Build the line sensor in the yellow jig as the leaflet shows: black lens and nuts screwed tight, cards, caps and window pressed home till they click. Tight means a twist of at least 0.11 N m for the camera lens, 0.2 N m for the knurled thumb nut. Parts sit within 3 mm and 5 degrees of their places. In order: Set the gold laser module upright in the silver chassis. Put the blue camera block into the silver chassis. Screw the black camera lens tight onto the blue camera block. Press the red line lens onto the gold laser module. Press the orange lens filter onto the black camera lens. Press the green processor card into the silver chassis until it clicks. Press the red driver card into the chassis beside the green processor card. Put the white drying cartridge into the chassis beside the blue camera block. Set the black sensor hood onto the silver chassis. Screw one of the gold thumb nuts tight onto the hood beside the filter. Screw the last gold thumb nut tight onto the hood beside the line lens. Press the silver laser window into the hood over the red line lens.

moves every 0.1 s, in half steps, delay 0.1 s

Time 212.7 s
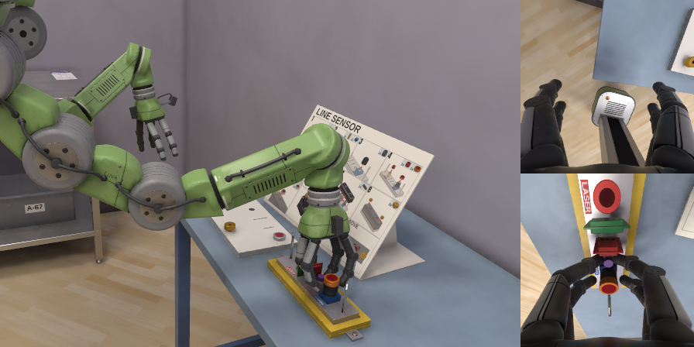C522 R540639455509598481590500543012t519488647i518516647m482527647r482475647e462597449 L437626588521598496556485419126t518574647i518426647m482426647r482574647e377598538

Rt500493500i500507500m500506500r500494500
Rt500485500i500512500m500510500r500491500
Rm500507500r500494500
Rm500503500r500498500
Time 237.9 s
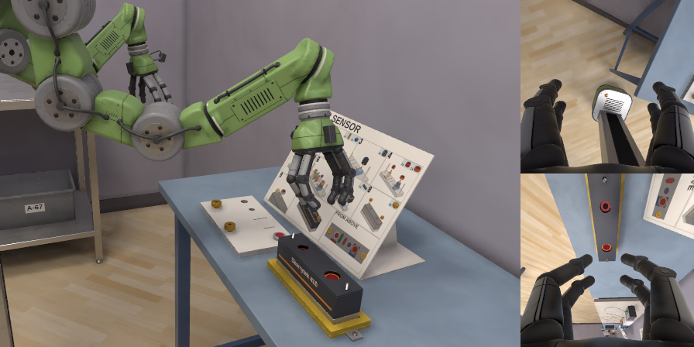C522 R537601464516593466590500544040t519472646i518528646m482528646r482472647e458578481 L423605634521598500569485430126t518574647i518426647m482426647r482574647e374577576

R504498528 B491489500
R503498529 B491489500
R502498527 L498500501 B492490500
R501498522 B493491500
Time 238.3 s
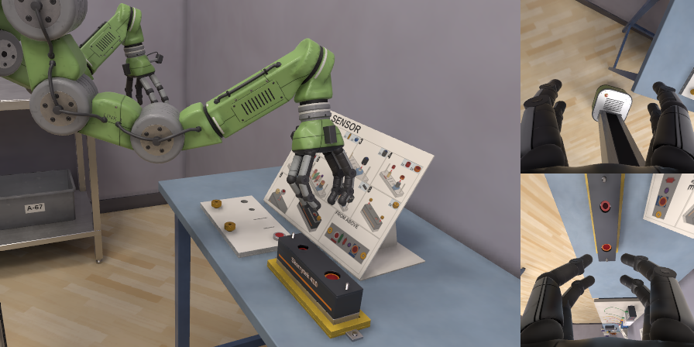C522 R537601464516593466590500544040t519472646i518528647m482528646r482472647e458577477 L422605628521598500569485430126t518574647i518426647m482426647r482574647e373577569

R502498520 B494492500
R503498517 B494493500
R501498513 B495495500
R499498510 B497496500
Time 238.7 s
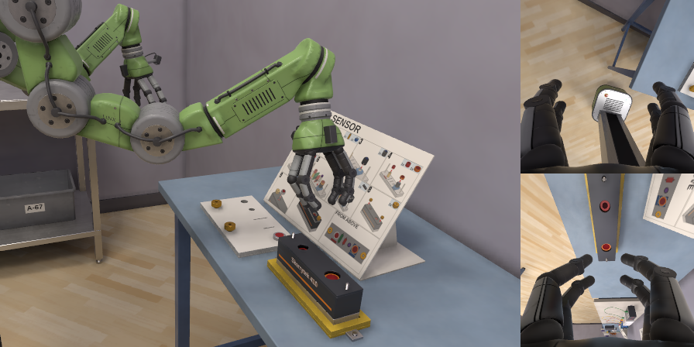C522 R537601463516593466590500544040t519472646i518528646m482528646r482472647e458576475 L422605624521598500569485430126t518574647i518426647m482426647r482574647e372577565

R497498506 B498497500
hold
hold
R498498501
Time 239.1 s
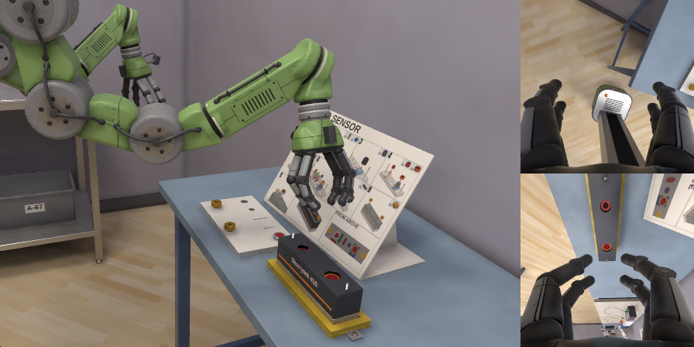C522 R537601463517593467590500544040t519472646i518528647m482528646r482472647e458576474 L421605623521598500569485430126t518574647i518426647m482426647r482574647e371577563

hold
hold
hold
R482506522499486505500
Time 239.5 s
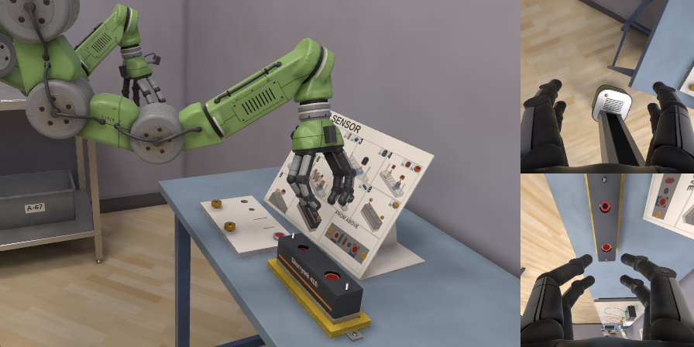C522 R537601464517593467590500544040t519472646i518528647m482528646r482472647e458576474 L421605623521598500569485430126t518574647i518426647m482426647r482574647e371577563

R466516550500470512500
R453524571499454519500
R449526583500442523500
R444528588499434526500
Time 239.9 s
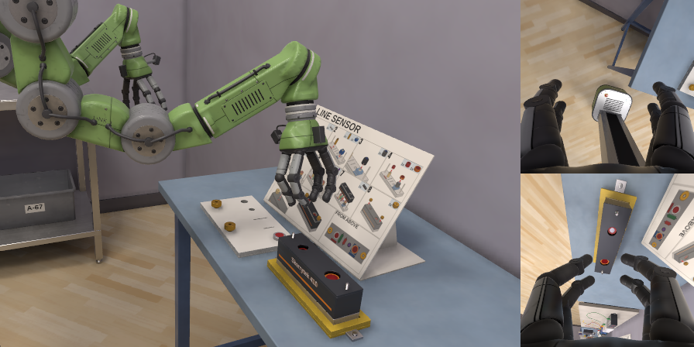C522 R530605475515594470575509565040t519472646i518528647m482528646r482472647e453577476 L421605623521598500569485430126t518574647i518426647m482426647r482574647e371577563

R444528588499428526500
R443530586501424525500
R445530585503422526500
R448528581502420524500
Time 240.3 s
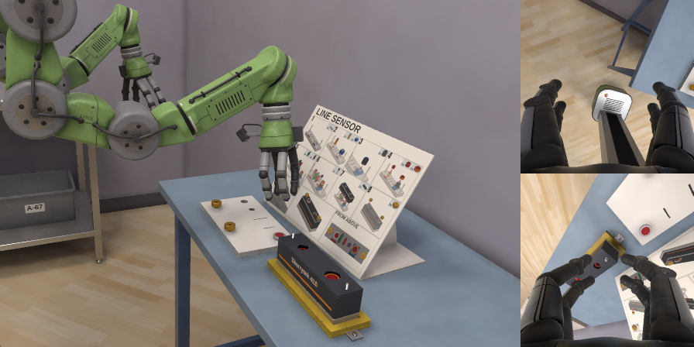C522 R518612495512596477527519594040t519472646i518528647m482528646r482472647e444578480 L421605623521598500569485430126t518574647i518426647m482426647r482574647e371577563

R448528581504418523500
R448528581505418520500
R448526581504418519500
R448526581506418518500
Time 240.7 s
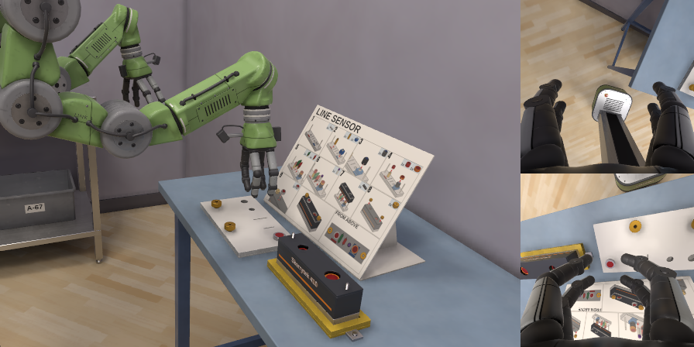C522 R506618513508598484465517592040t519472646i518528647m482528646r482472647e439578483 L421605623521598500569485430126t518574647i518426647m482426647r482574647e371577563

R446528582507418517500
R446530582508420514500
R445528585509422511500
R448528581508434509500
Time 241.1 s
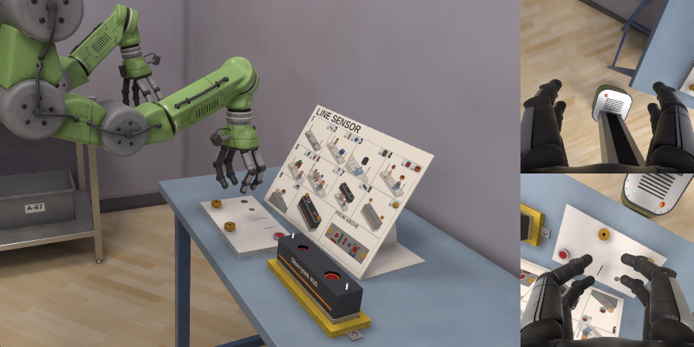C522 R495625531504600492417508555040t519472646i518528647m482528646r482472647e436579486 L421605623521598500569485430126t518574647i518426647m482426647r482574647e371577563

R451526579508446507500
R452530576507448505500
R456532567507450505500
R473532541506464503500
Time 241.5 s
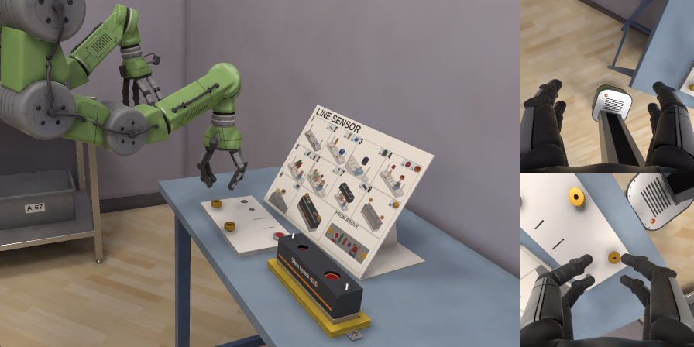C522 R484631549501600497401501515040t519472646i518528647m482528646r482472647e434581492 L421605623521598500569485430126t518574647i518426647m482426647r482574647e371577563

R490528515505480501500
R498516501
hold
R500500496502500499500
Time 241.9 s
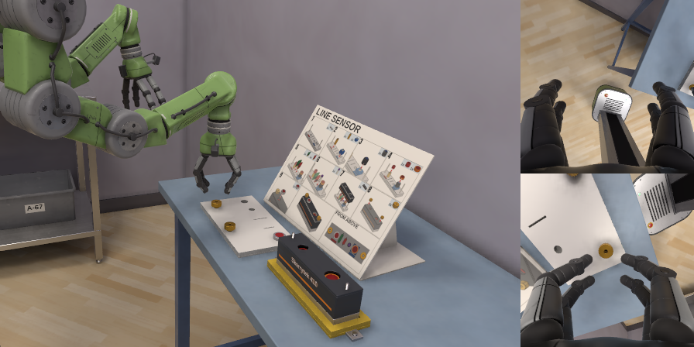C522 R481636553500600499400500501040t519472646i518528647m482528646r482472647e434583493 L421605623522598500569485430126t518574647i518426647m482426647r482574647e371577563

hold
hold
R499498498
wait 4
R500500496
hold
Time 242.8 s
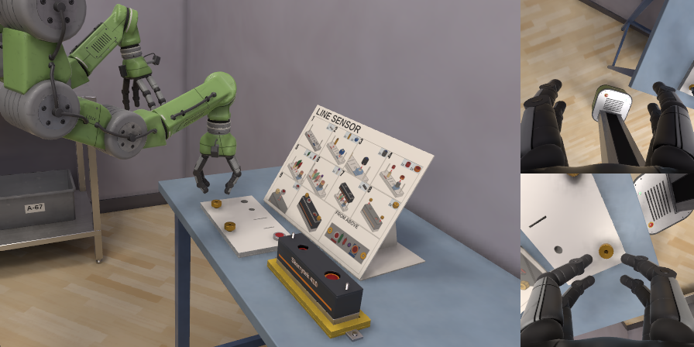C522 R481636552500600500400500501040t519472646i518528647m482528646r482472647e433583493 L421605623522598500569485430126t518574647i518426647m482426647r482574647e371577563

hold
hold
R502518496
R502538496e501498497 Le501502502
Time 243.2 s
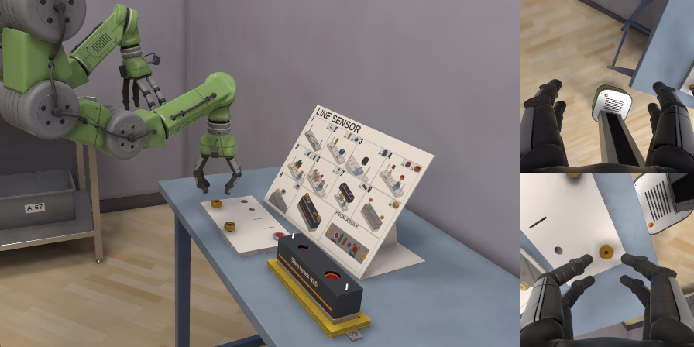C522 R482637552500600500400500501040t519472646i518528647m482528646r482472647e433583493 L421605623522598500569485430126t518574647i518426647m482426647r482574647e371577563

R500542496
R501532497
R499520498
hold
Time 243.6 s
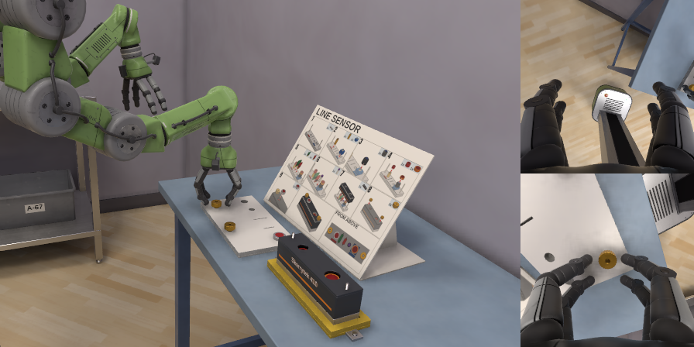C522 R482645552500600500400500501040t519472646i518528647m482528646r482472647e433584492 L421605623522598500569485430126t518574647i518426647m482426647r482574647e371577563

hold
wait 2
Rt500504500i500495500m500495500r500505500
hold
Rt500504500i500495500r500505500
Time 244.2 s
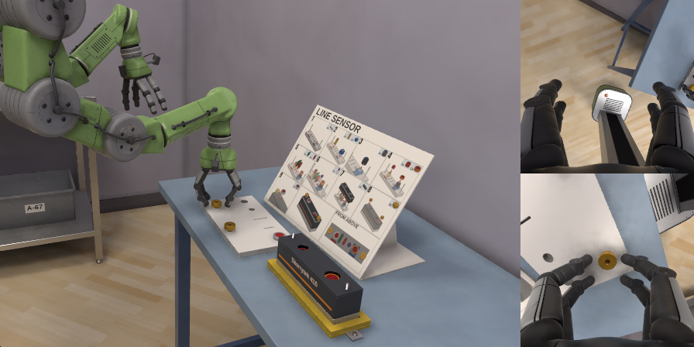C522 R482645552500600500400500501039t519473646i518527647m482527646r482473647e433584492 L421605623522598500569485430126t518574647i518426647m482426647r482574647e371577563

Rt500504500i500495500m500495500r500505500
Rt500504500i500495500r500505500
Rt500504500i500495500m500496500r500505500
Rt500504500i500495500m500496500r500505500
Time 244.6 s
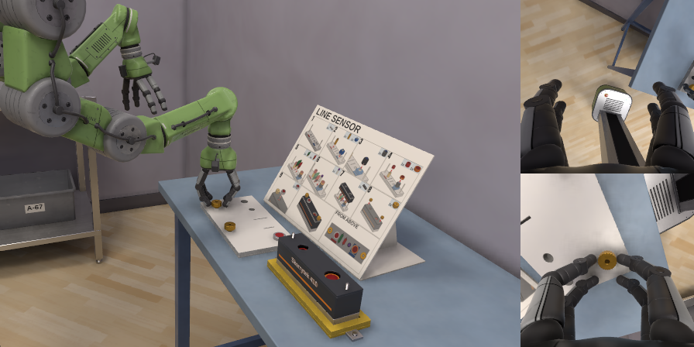C522 R482645552500600500400500501027t519478646i518521647m482521646r482479647e433584492 L421605623522598500569485430126t518574647i518426647m482426647r482574647e371577563

Rt500499500i500500499m500496500r500505500
Ri500500499m500496500r500505500
Rm500496500r500505500
Rm500496500r500505500
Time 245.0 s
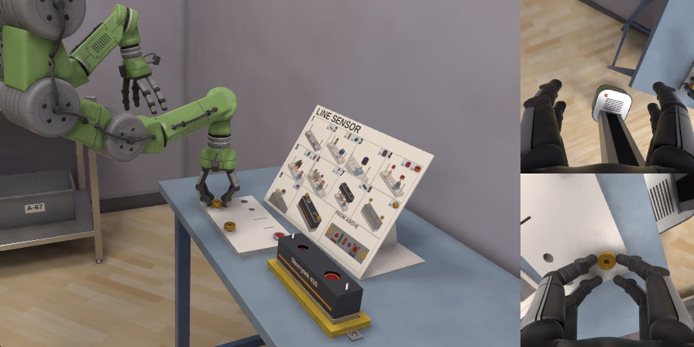C522 R482645552500600500400500501026t519478646i518520646m482516646r482485647e433584492 L421605623522598500569485430126t518574647i518426647m482426647r482574647e371577563

Ri500501500m500495500r500505500
Rm500495500r500505500
Rm500495500r500505500
Rm500495500r500505500
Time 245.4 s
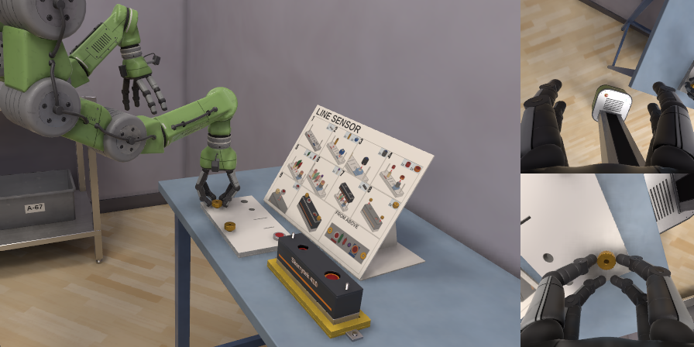C522 R482645552500600500400500501027t519478646i518521646m482511646r482491647e433584492 L421605623522598500569485430126t518574647i518426647m482426647r482574647e371577563

Rm500495500
Ri500499500m500499499r500502499
Rt500510497i500485495m500486493r500515492
Rt500501500i500498500m500497499r500502499
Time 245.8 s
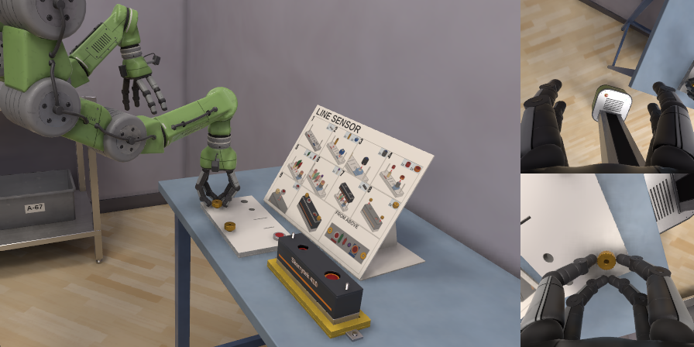C522 R482645552500600500400500501026t519478646i518520646m482508647r482494647e433584492 L421605623522598500569485430126t518574647i518426647m482426647r482574647e371577563

Rt500502500i500498500m500496499r500504499
Rt500510497i500486495m500485493r500516492
Rt500518493i500474489m500474485r500527484
Rt500521491i500470485m500470481r500531480
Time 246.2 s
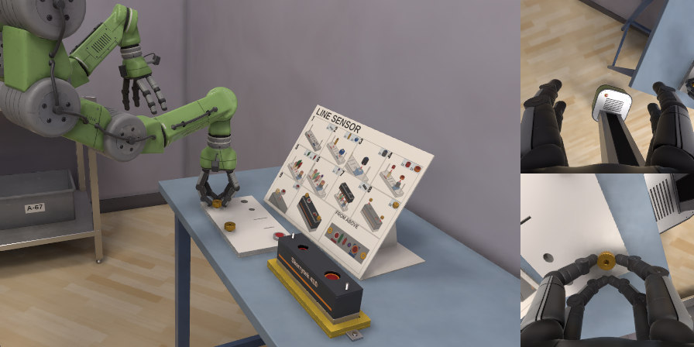C522 R482645552500600500400500501021t519481646i518518646m482507646r482496646e433584492 L421605623522598500569485430126t518574647i518426647m482426647r482574647e371577563

Rt499522490i500470484m500468480r500532479
R499492498t499522490i500470485
R499480498t500523489i500470484m500467479r500532478
R498472497i500469484r500533478
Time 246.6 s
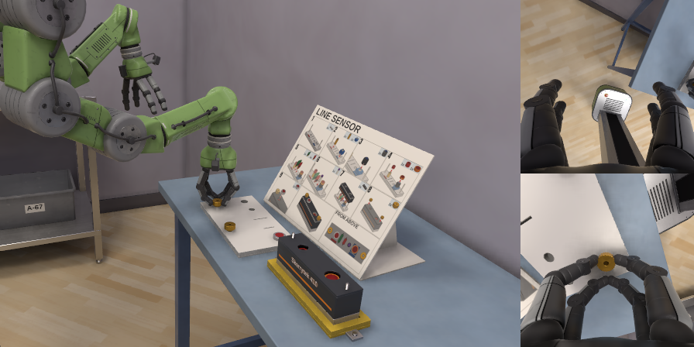C522 R482644552500600500400500501019t518482646i518516645m482506646r482497646e433584492 L421605623522598500569485430126t518574647i518426647m482426647r482574647e371577563

R500472496i500468483m500466478r500533477
R499480498
R499490498
R499496498
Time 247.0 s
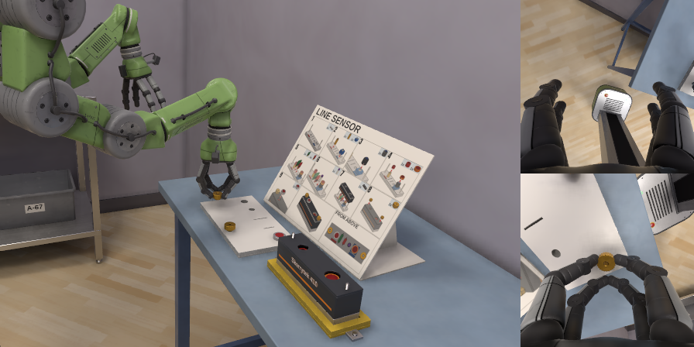C522 R482640552500600500400500501018t519482646i518516645m482506646r482496646e433583492 L421605623522598500569485430126t518574647i518426647m482426647r482574647e371577563

hold
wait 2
R502482492
R508466482500498500500
R522460457500496500500
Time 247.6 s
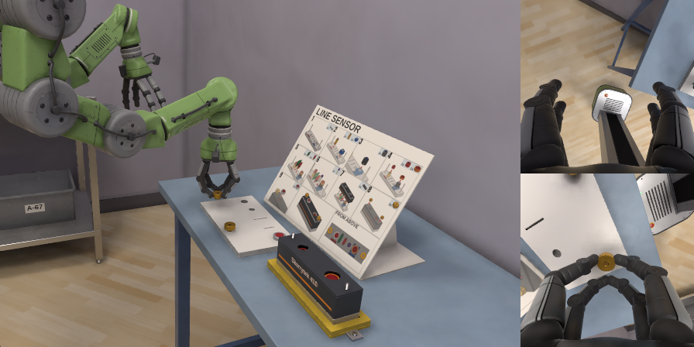C522 R482638551500600500400500501018t519482646i518516645m482506646r482496646e433582492 L421605623522598500569485430126t518574647i518426647m482426647r482574647e371577563

R537464432500494500500
R548472415500494500500
R551480408498494501500
R553486407498492501500
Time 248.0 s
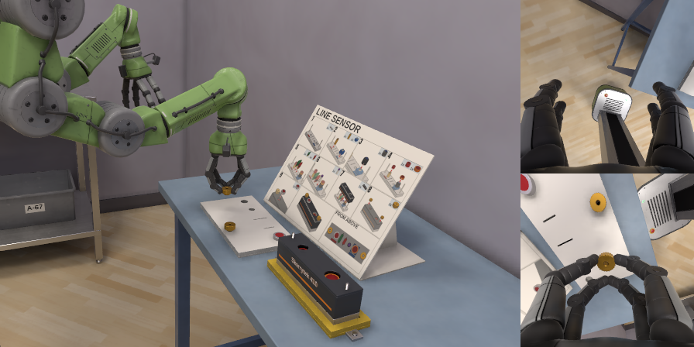C522 R490631539500600501400500497018t519482646i518516645m482506646r482496646e434580487 L421605623522598500569485430126t518574647i518426647m482426647r482574647e371577563

R554488406498492501500
R553488404497492499500
R555486403499492498500
R553486404499490498500
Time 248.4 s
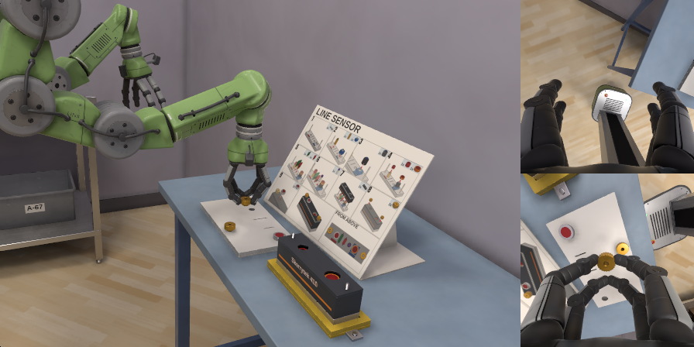C522 R502628519499600500400499491018t519482646i518516645m482506646r482496646e436578480 L421605623522598500569485430126t518574647i518426647m482426647r482574647e371577563

R553486404497490499500
R553486404497490499500
R555486403500490500500
R553486404500492500500
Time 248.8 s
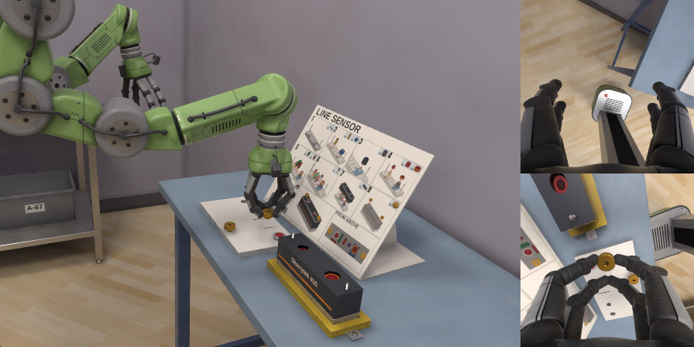C522 R514625498500600500401500484018t519482646i518516645m482506646r482496646e441575476 L421605623522598500569485430126t518574647i518426647m482426647r482574647e371577563

R552486405499492498500
R553486407499492498500
R553486407497492499500
R553484404497492499500
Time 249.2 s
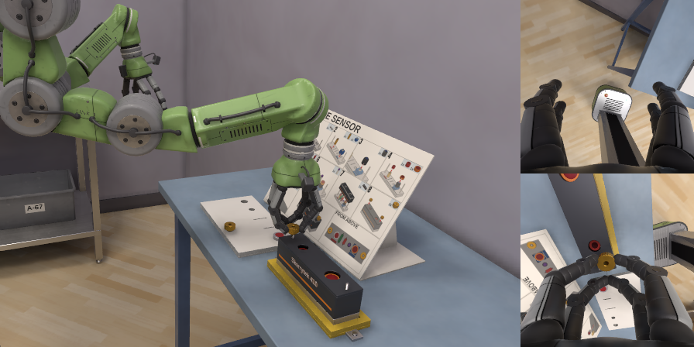C522 R526623478499600501403499478018t519482646i518516645m482506646r482496646e450571470 L421605623522598500569485430126t518574647i518426647m482426647r482574647e371577563

R553484404499492498500
R552486410499492498500
R549490414498494497500
R545500418498494497500
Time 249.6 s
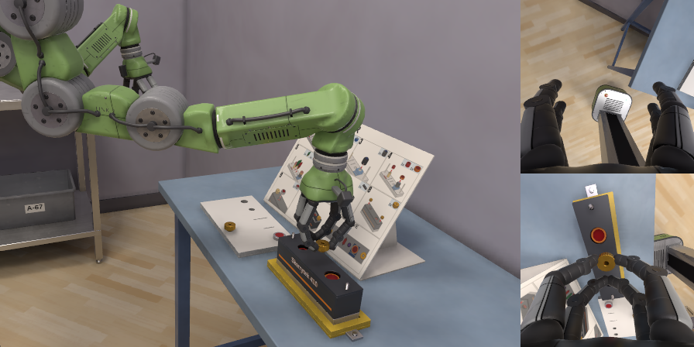C522 R538620458498600501404499472018t519482646i518516645m482506646r482496646e462565463 L421605623522598500569485430126t518574647i518426647m482426647r482574647e371577563

R537514432499494498500
R523526459
R508530486499498498500
R498520501
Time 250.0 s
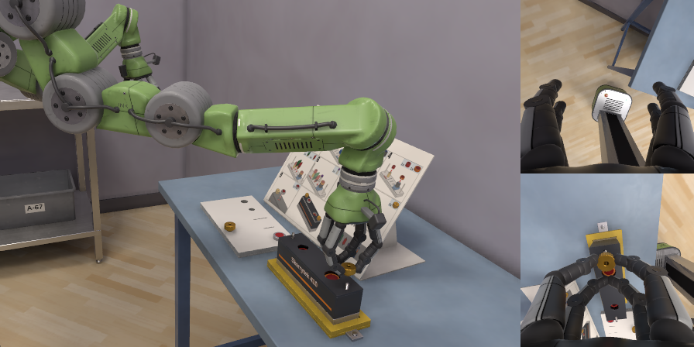C522 R546623443498600500405499468018t519482646i518516645m482506646r482496646e471562456 L421605622522598500569485430126t518574647i518426647m482426647r482574647e371577563

R498504504
R497498502
R497498502499500498500
hold
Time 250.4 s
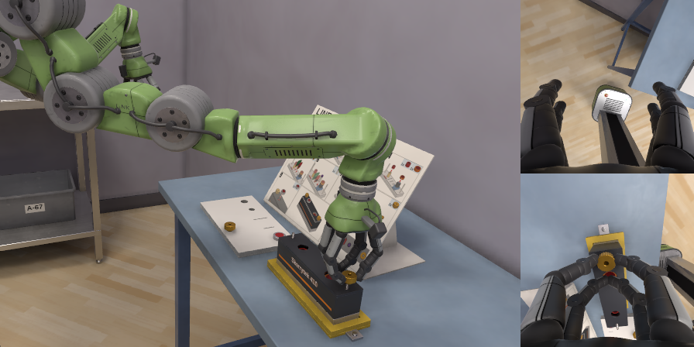C522 R546626443499600500405499467018t519482646i518516645m482506646r482496646e471563456 L421605623521598500569485430126t518574647i518426647m482426647r482574647e371577563

hold
hold
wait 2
R495498503
hold
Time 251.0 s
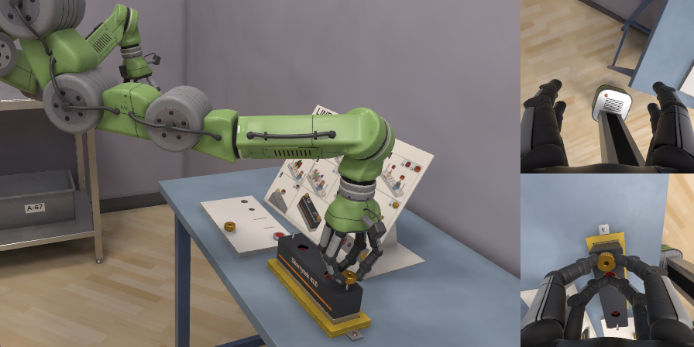C522 R546626443500600500405499467018t519482646i518516645m482506646r482496646e470563456 L421605623521598500569485430126t518574647i518426647m482426647r482574647e371577563

R497496502
hold
hold
R497500502
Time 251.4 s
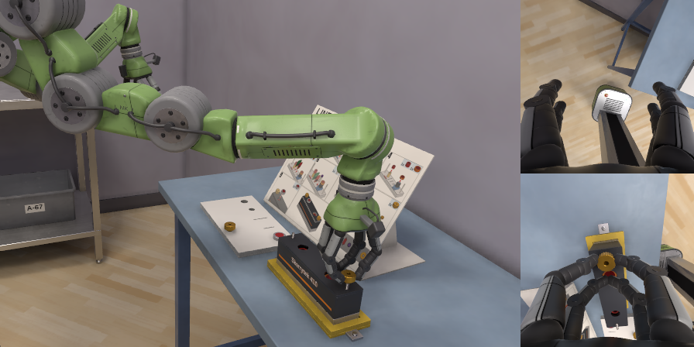C522 R546626444500600500405499467018t519482646i518516645m482506646r482496646e470564456 L421605623521598500569485430126t518574647i518426647m482426647r482574647e371577563

R497504502
R497508502
R498510501
R498510501
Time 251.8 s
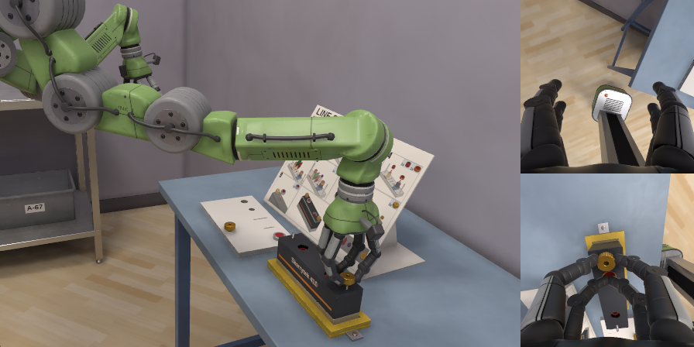C522 R546627444500600500405499467018t519482646i518516645m482506646r482496646e470564457 L421605623521598500569485430126t518574647i518426647m482426647r482574647e371577563

R497510499
R497506502
R497502502
hold
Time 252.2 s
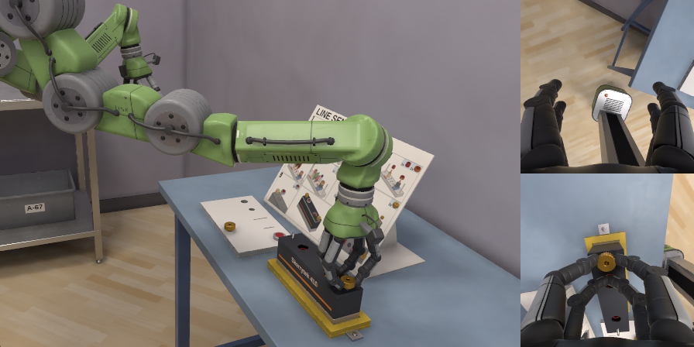C522 R546629444500600499405500467018t519482645i518516645m482506646r482496646e470565457 L421605622521598500569485430126t518574647i518426647m482426647r482574647e371577563

hold
hold
R502502503502546499500
R509502504502594499500e512498500 Le501502502
R511502503501612502500
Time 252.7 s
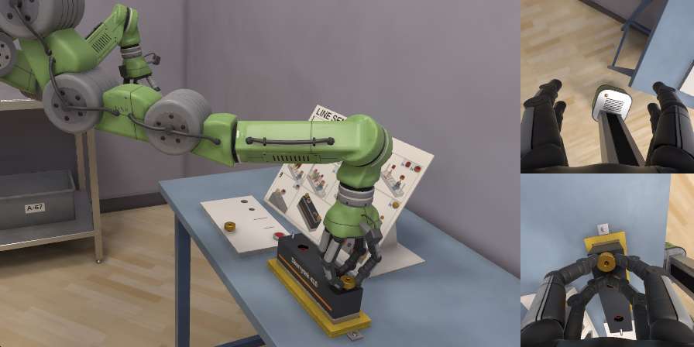C522 R547629444500600500402500480018t519482645i518516645m482506646r482496646e470565457 L421605623521598500569485430126t518574647i518426647m482426647r482574647e371577563

R512502500501614502500
R510502497500614500500
R509502495500612500500
R507502492502614499500
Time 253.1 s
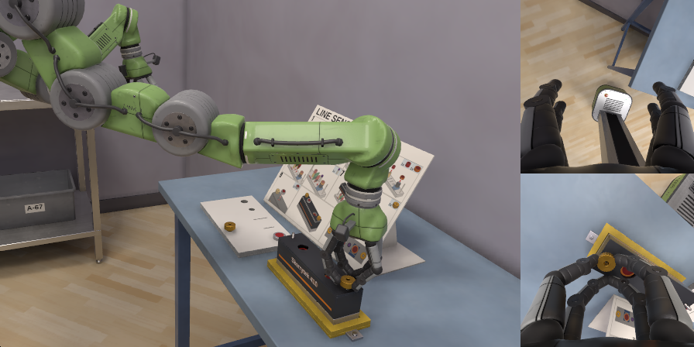C522 R550629443500600500419500559018t519482645i518516645m482506646r482496646e474565456 L421605623521598500569485430126t518574647i518426647m482426647r482574647e372577564

R506502490502614499500
R502502487500614500500
R499502487500612500500
R497502488500614500500
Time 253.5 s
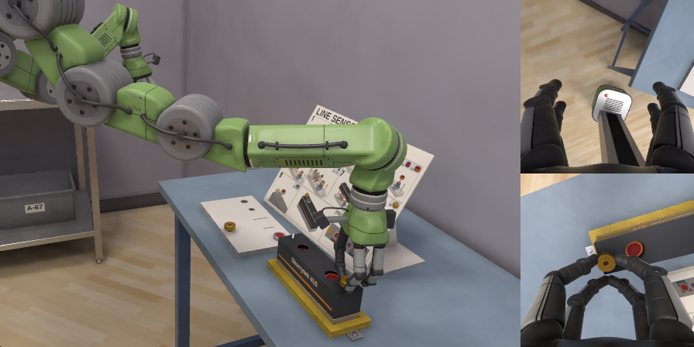C522 R551629441500600500490500600018t519482645i518516645m482506646r482496646e476567455 L421605623522598500569485430126t518574647i518426647m482426647r482574647e371577564

R493502488500614500500
R491500489499614498500t499523489i500469484
R490500490499614498500
R486500492500614500500
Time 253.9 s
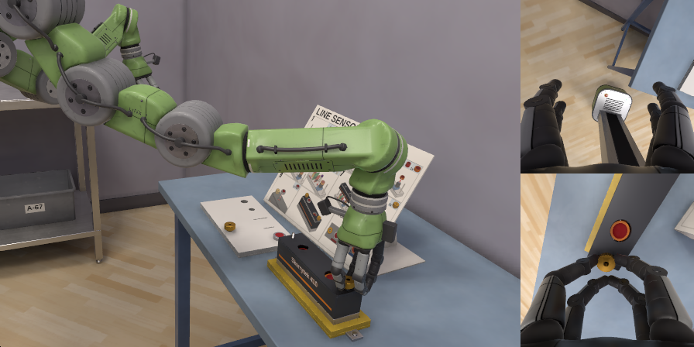C522 R550629438500600500568500574018t519482645i518516645m482506646r482496646e475569453 L421605623522598500569485430126t518574647i518426647m482426647r482574647e372577564

R485502495500614500500
R485502497500614500500
R483500498500612500500
R483500503500612500500
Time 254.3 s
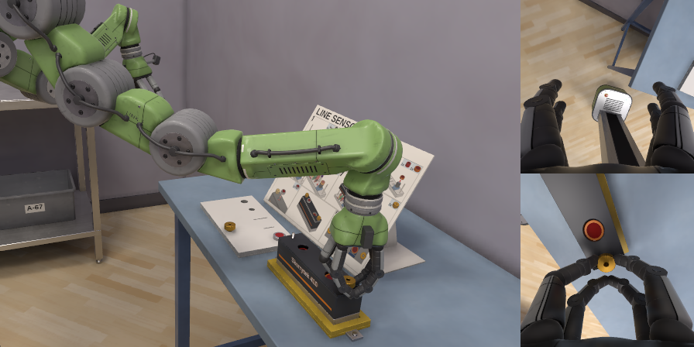C522 R548629437500600500600500498018t518482645i518516645m482506646r482496646e473573453 L421605623521598500569485430126t518574647i518426647m482426647r482574647e371577564

R484500505500604500500
R488500503500566500500
R494500501500524500500
hold
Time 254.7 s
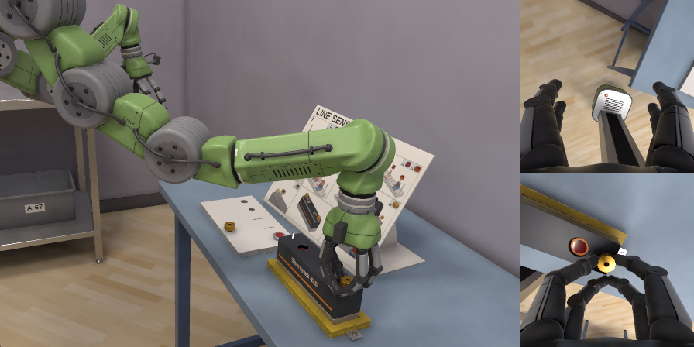C522 R546629437500600500576500434018t518482645i518516645m482506646r482496646e471576454 L421605623521598500569485430126t518574647i518426647m482426647r482574647e371577563

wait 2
Rt500512496i500483494m500482491r500518491
Rt500501500i500499500m500499500r500501500
Rt500499500i500501500m500501500r500499500
Rt500499499m500501499r500499499
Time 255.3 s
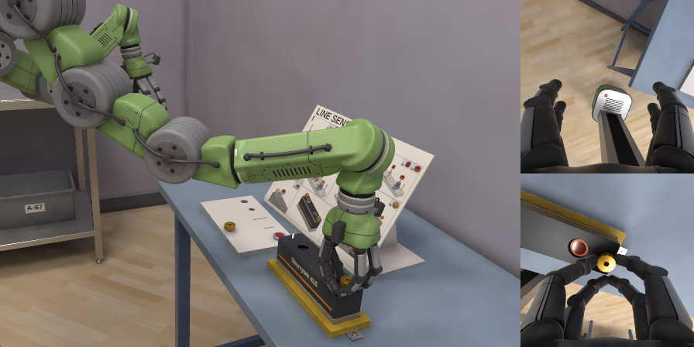C522 R545629437500600500574500433021t518481646i518518646m482507647r482495647e471576453 L421605623521598500569485430126t518574647i518426647m482426647r482574647e371577563

Rt500498499i500501499m500501499r500499499
R497500499t500498500i500501500m500502500r500498500
Rt500491501i500508500m500512500r500488500
Rt500491501i500510501m500516500r500483500
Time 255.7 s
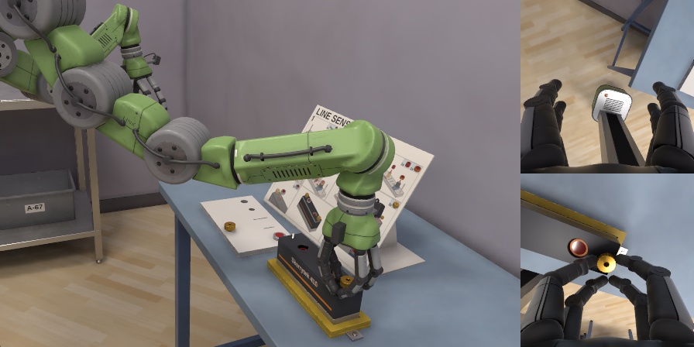C522 R545630437500600500574500433026t518478645i518520646m482510646r482493646e470577453 L421605623521598500569485430126t518574647i518426647m482426647r482574647e371577563

Rt500495501i500507501r500484500
Ri500501500
R499496503t500503500i500498500
R503492510t500504500
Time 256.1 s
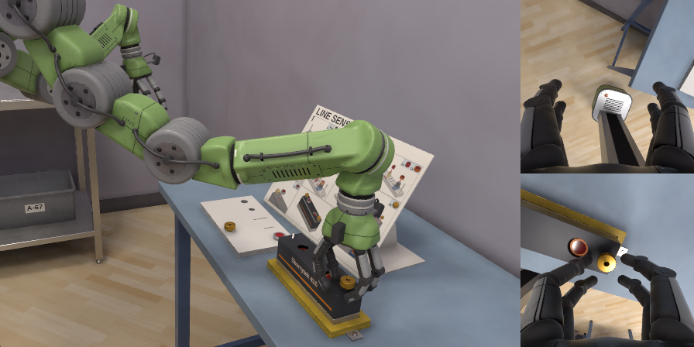C522 R545629437500600500574500433040t518472646i518527646m482524646r482476647e470577453 L421605623521598500569485430126t518574647i518426647m482426647r482574647e371577563

R507492512500474500500
R508494514500426500500
R504498511500392500500
R500498504499384498500
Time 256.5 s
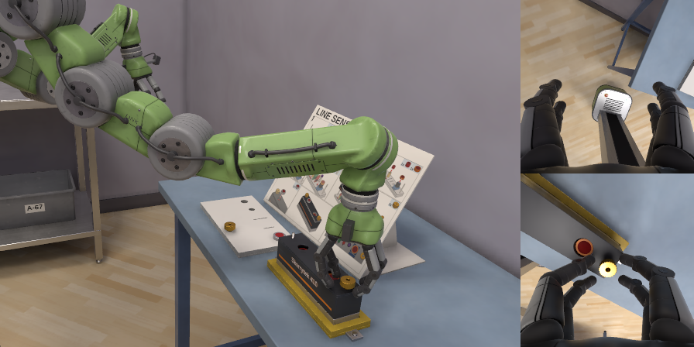C522 R547628440500600500593500464034t518475646i518525646m482525646r482475647e472575454 L421605623521598500569485430126t518574647i518426647m482426647r482574647e371577563

R497498502500382500500
R496498500500380500500
R497498499500382500500
R497498499500382500500
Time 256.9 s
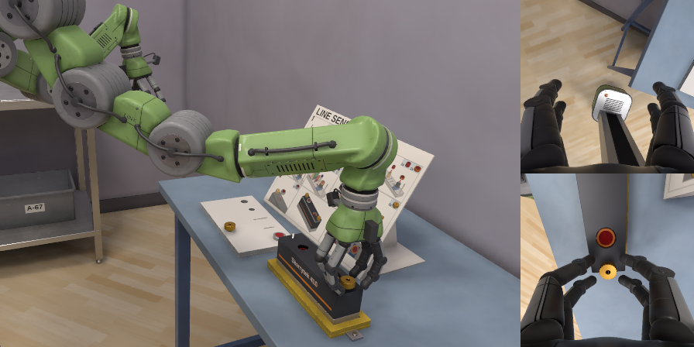C522 R547629440500600500587500549034t518475646i518525646m482525646r482475647e472574455 L421605623521598500569485430126t518574647i518426647m482426647r482574647e371577563

R498498501500382500500
R498498501500382500500
R498496501500382500500
R497498499500382500500
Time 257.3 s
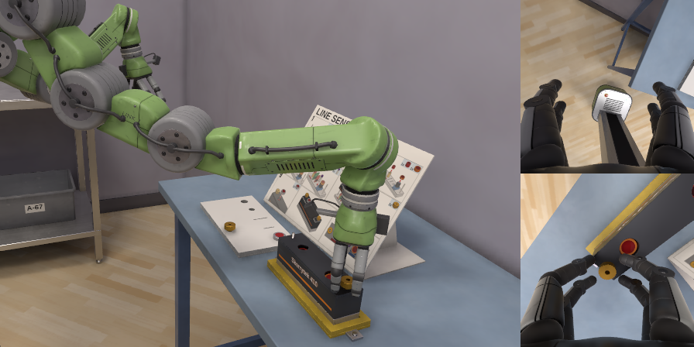C522 R547629440500600500517500599034t518475646i518525646m482525646r482475647e472572455 L421605623521598500569485430126t518574647i518426647m482426647r482574647e371577563

R496498500500382500500
R496498500500382500500
R498498501500382500500
R498498501499382498500
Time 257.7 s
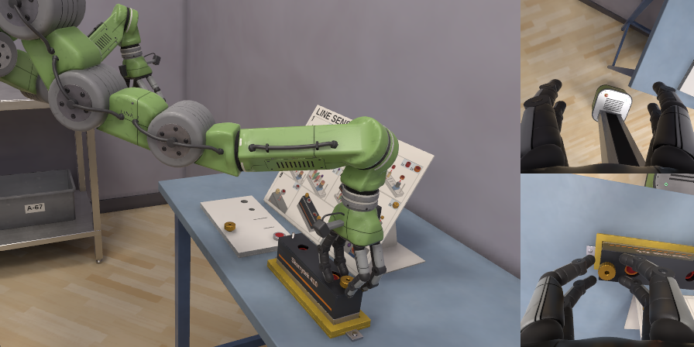C522 R547629440499600500434499575034t518475646i518525646m482525646r482475647e472569455 L421605623521598500569485430126t518574647i518426647m482426647r482574647e371577563

R498496501499382498500
R496498500500380500500
R496498500500382500500
R497498499500382500500
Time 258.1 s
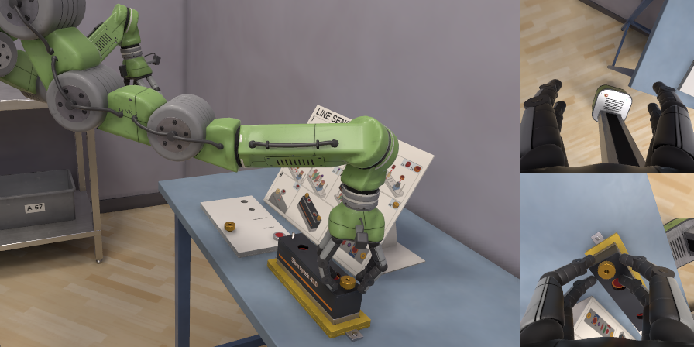C522 R547629440499600500400499496034t518475646i518525646m482525646r482475647e472567455 L421605623521598500569485430126t518574647i518426647m482426647r482574647e371577563

R498498501500380500500
R498496501500380500500
R496498500500382500500
R497498499500382500500
